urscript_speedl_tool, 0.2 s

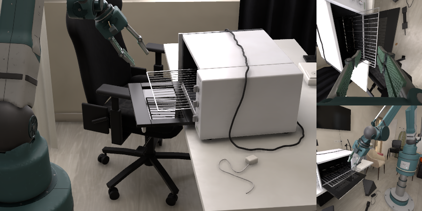R -91 850 1993, 57 82 8, -81 57 -12, 60. Camera 1854, 0 48 88, 100 1 0

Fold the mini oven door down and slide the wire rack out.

halt
